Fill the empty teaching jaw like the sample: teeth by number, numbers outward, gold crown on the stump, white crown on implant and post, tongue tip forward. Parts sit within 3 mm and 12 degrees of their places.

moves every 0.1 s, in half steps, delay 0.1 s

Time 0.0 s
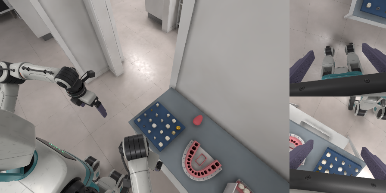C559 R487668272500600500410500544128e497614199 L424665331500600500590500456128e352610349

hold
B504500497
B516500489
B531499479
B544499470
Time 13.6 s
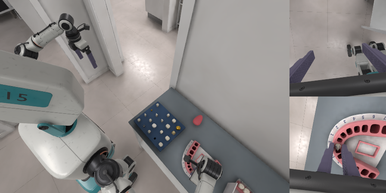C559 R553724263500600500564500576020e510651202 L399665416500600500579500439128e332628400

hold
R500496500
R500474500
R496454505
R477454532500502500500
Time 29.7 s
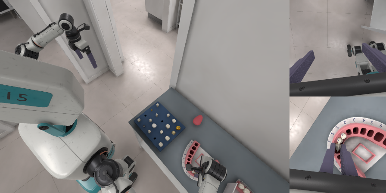C559 R557724261500600500532500595015e510652202 L399665416500600500579500439128e332628401

hold
R500502500498500501510
R500502500500500500506
hold
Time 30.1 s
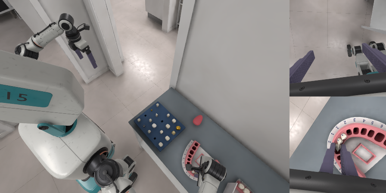C559 R557724261500600500532500595015e511652202 L399665416500600500579500439128e332628401

hold
hold
hold
R500498500
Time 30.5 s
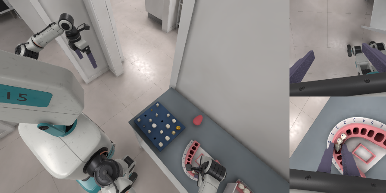C559 R557724261500600500532499595021e510652202 L399665416500600500579500439128e332628401

R500478500
R499458505501502502500
R484452528500506500500
R469458555498510501500
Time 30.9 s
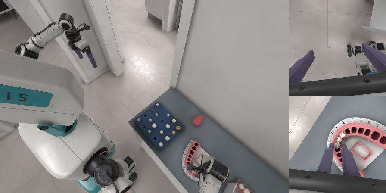C559 R556718262500600501534499594021e510652202 L399665416500600500579500439128e332628401

R457476573498514501500
R452492585500514500500
R449500587500514500500
R447500588501514502500
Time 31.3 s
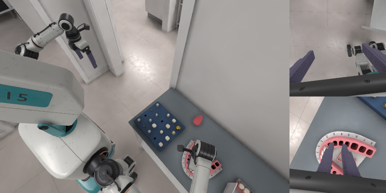C559 R547714279500600500543500590021e517651209 L399665416500600500579500439128e332628401

R447500588501514502500
R447502588501514502500e539490567 Le500498500
R448500590501514502500
R450498589500514500500
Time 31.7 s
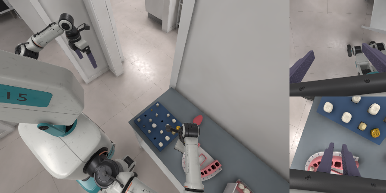C559 R535714299500600499552501585021e526650222 L399665416500600500579500439128e332628401

R447502588500514500500
R448500590503514501500
R450500589503514501500
R449500587501514502500e512490597
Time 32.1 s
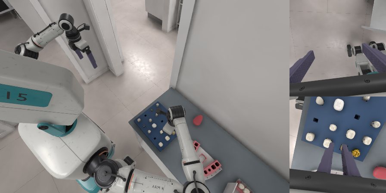C559 R524714319500600500561501579021e533649242 L399665416500600500579500439128e332628401

R447500588501512502500e506490598
R449500587502512499500e500496595
R452504581502514499500e493494587
R458506571501514502500e490500575
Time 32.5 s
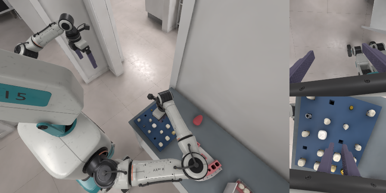C559 R512714338500600499569501573021e535647264 L399665416500600500579500439128e332628401

R468506553501514502500e489502557
R481512534502512499500
R491510517502508499500
hold
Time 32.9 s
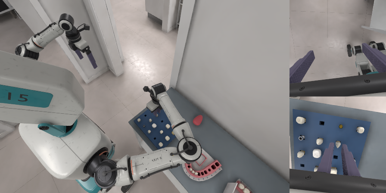C559 R506716348500600499576501565021e532647278 L399665416500600500579500439128e332629401

hold
hold
R499516498
R499532498500498500500
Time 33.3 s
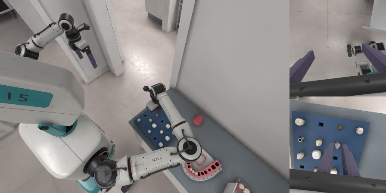C559 R506716349500600500576500565021e532647278 L399665416500600500579500439128e332628400

R499536498
R500530500
R500522500
R500516500
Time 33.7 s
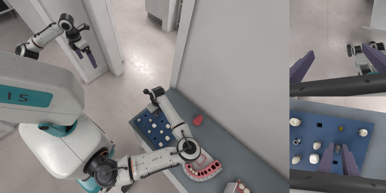C559 R506724348499600500576501565021e532650278 L399665416500600500579500439128e332628401

hold
hold
R500500500502500499490
hold
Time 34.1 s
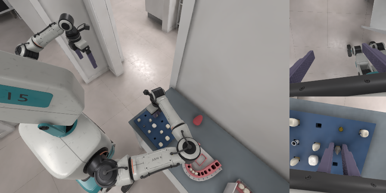C559 R506725348500600500576500565021e532651278 L399665416500600500579500439128e332628401

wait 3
R500500500500500500495
hold
hold
R500476500
R502450499
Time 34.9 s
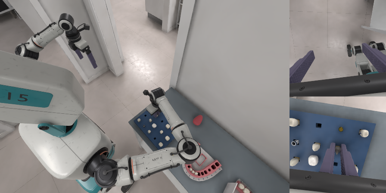C559 R506725348500600501576500565015e532651278 L399665416500600500579500439128e332628401

R507430489498506501500
R515426470498510501500
R531446443500512500500
R545472418500514500500
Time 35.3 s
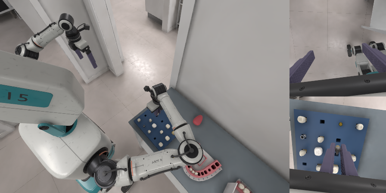C559 R508711345500600500578500562015e533646274 L399665416500600500579500439128e332628401

R551490408498516501500
R551498408498516501500e499500399
R551500408497514499500
R551500408497514499500
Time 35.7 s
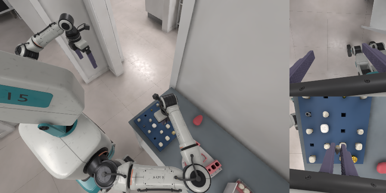C559 R518708326499600501585500553015e534646252 L399665416500600500579500439128e332628401

R552500405497516499500
R552500405497516499500
R551500408498514501500
R553500407498514501500
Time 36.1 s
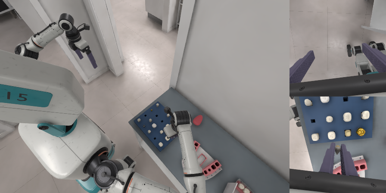C559 R530708306500600500590500543015e529648231 L399665416500600500579500439128e332628401

R552500405499516498500
R550502406499516498500
R548504415497514499500
R542508425497514499500
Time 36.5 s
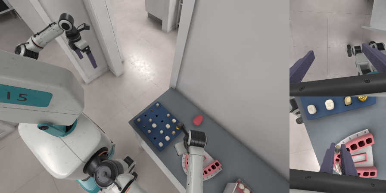C559 R541708285499600501595500532015e520651213 L399665416500600500579500439128e332628401

R531512445499516498500
R520516463500514500500
R511512482498508501500
hold
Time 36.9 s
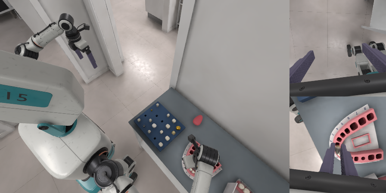C559 R548710272499600500598501521015e514652206 L399665416500600500579500439128e332628401

R500500500499500498500
hold
hold
R498516501
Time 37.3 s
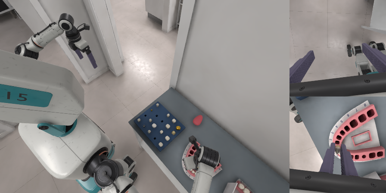C559 R548711271500600499598500520015e514652205 L399665416500600500579500439128e332628401

R498532501503500501500
R498538501
R500538500
R500534500e499508498 Le500500500
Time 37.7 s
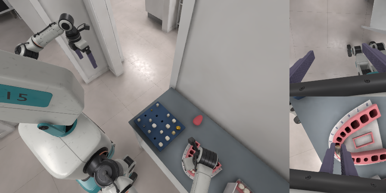C559 R548717271499600501598501520015e513652205 L399665416500600500579500439128e332628401

R500528500
R500520500
R500516500
R498508501
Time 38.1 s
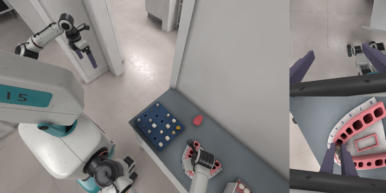C559 R548723271499600501598500520015e513653205 L399665415500600500579500439128e332628401

hold
R501500502
R501500502
R501500502500500500510
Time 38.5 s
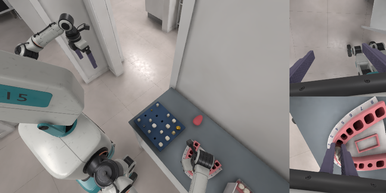C559 R548724271499600501598500520015e513653205 L399665416500600500579500439128e332628401

R498500501500500500506
hold
hold
R500496500
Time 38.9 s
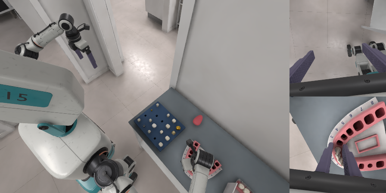C559 R548724271499600500598500520024e513653205 L399665416500600500579500439128e332628401

R502476499
R498456504500498500500
R473454525500492500500
R446462547500486500500
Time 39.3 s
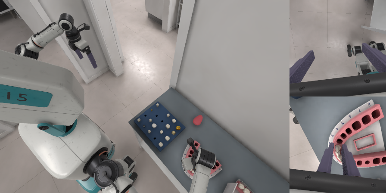C559 R547718272500600501598500521021e513652205 L399665416500600500579500439128e332628401

R431478561497482499503
R423492570498480501500
R419500572501482502500
R419502572501482502504
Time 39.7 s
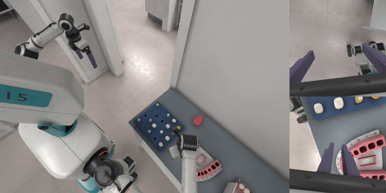C559 R531714286500600500594500535022e519651211 L399665416500600500579500439128e332628401

R419500572500482500500
R419500572501482502500e542486580 Le500500500
R419500572501480502500e539482591
R421500571501480502500e534482598
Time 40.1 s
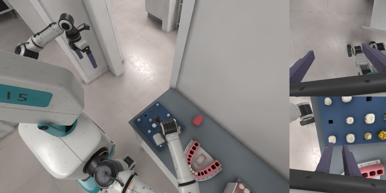C559 R514714302500600500588500548025e528649227 L399665416500600500579500439128e332628401

R424504567501482502500e527492602
R434506561501482502500e517492594
R450512545501482502500e508496574
R467514531503484501500
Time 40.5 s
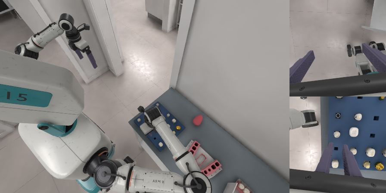C559 R498715316500600499580500560025e534646249 L399665416500600500579500439128e332628401

R483508514503490501500
hold
R500500500
hold
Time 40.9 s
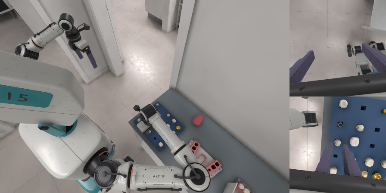C559 R495716319500600500576500565025e535647256 L399665416500600500579500439128e332628401

R500502500
R500516500500498500500
R500530500
R500532500
R497528499501500502500
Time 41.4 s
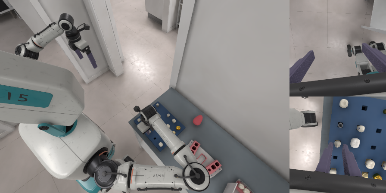C559 R495720319500600500576500565025e535648256 L399665416500600500579500439128e332628401

R497522499
R500516500
hold
hold
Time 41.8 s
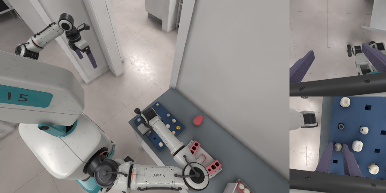C559 R494725319499600500576500565025e535651256 L399665416500600500579500439128e332628401

R500500500500500500488
hold
hold
hold
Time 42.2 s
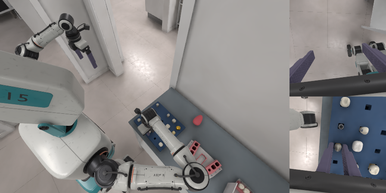C559 R494725319499600500576500565018e535651256 L399665416500600500579500439128e332628401

hold
hold
R500476500
R503450498500498500500
R513430490500492500500
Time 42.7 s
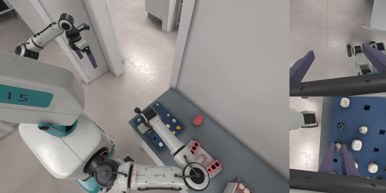C559 R494721319499600500576500566017e535650256 L399665416500600500579500439128e332628401

R526426478499484498500
R549446458499478498500
R569472439498474501500
R577490430498474501500e475506397
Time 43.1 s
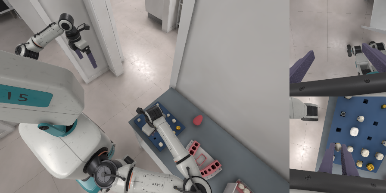C559 R503708312500600501566500575017e534646246 L399665416500600500579500439128e332628401

R581498428499476498500
R582500430499476498500
R582502430499474498500
R582502430499474498500
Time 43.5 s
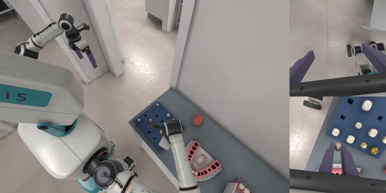C559 R520707296499600501550500586017e526648224 L399665416500600500579500439128e332628401

R582500430499474498500
R582498430499474498500
R579500429499474498500
R580500431498474497500e475510473
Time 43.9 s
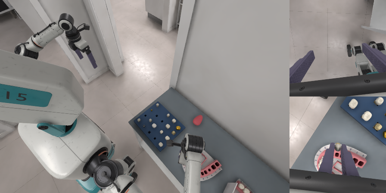C559 R538707281499600501532500595017e518651210 L399665416500600500579500439128e332628401

R580500431498474497500e480510482
R574504436499474498500e486506487
R566508443499474498500e491502492
R549514458499474498500e495502496
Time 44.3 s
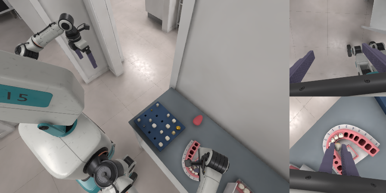C559 R555708266499600500513500599017e513652205 L399665416500600500579500439128e332628401

R532516472499478498500
R516510488499486498500
R505504497
hold
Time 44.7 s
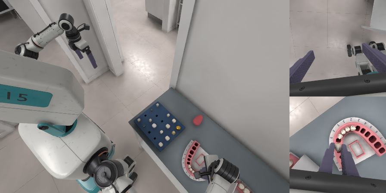C559 R561711261500600500500500600017e512653204 L399665416500600500579500439128e332628401

hold
R498516504
R499534505
R500540504
R501540502
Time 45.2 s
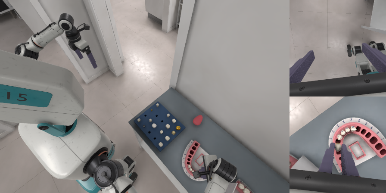C559 R561714261500600500500500600017e512653204 L399665416500600500579500439128e332628401

R500536500
R499530498
R500522500
R500516500
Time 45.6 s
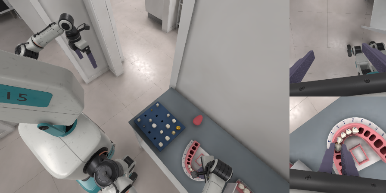C559 R561722261500600500500500600017e512652204 L399665416500600500579500439128e332628401

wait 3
R500502500500500500510
R500502500500500500507
hold
hold
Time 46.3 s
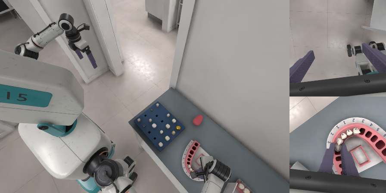C559 R561724261500600500500500600017e512652204 L399665416500600500579500439128e332628401

hold
hold
R500488500
R501466502
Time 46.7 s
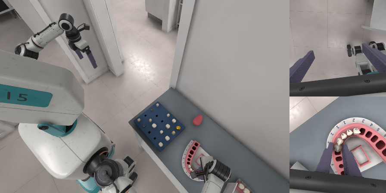C559 R561724261500600500500500600024e512652204 L399665416500600500579500439128e332628401

R488454516500506500500
R467458540500516500500
R449470560500520500500
R440486572500522500500
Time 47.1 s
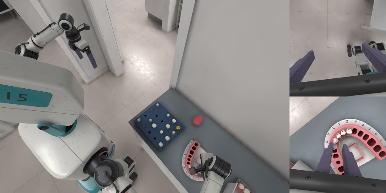C559 R557716265500600500506500600024e513652205 L399665416500600500579500439128e332628401

R434498578501522502500
R432500579499522503500
R434500578499522503500
R435500579501522502500
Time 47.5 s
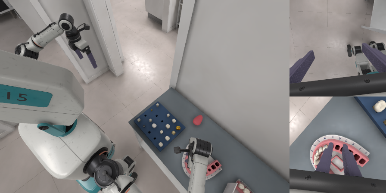C559 R543714282500600500522500598024e519651211 L399665416500600500579500439128e332628401

R433500580503522501500
R432500579501524502500e536486567 Le500500500
R433500580501524502500
R436500581502522499500
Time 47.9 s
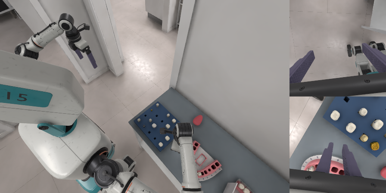C559 R529714299500600499539501592024e527650225 L399665416500600500579500439128e332628401

R434502578500522500500
R434500578501522502500
R432500579501522502500
R433500580501522502500e511490598
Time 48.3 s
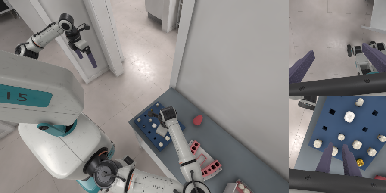C559 R514714317500600499554500584024e533647245 L399665416500600500579500439128e332628401

R437502576503522501500e501488597
R442504568503522501500
R453506555501524502500
R466508541500524500500
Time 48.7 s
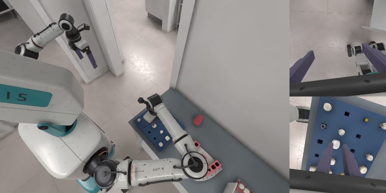C559 R500715333500600500567500574024e534645267 L399665416500600500579500439128e332628401

R479510524502516499500
hold
R500500500501502502500
hold
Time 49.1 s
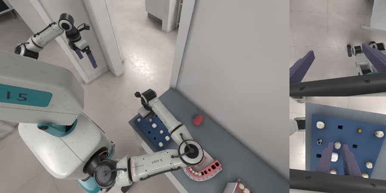C559 R495716339500600500576500565024e533646275 L399665416500600500579500439128e332628401

hold
R500516500
R500532500
R502534499
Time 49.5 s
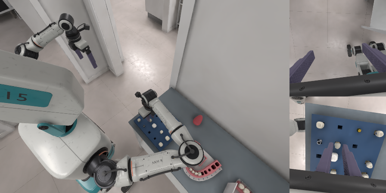C559 R495717339500600500576500565024e533647274 L399665416500600500579500439128e332628401

R502530499
R500522500
R499514503
R500508500
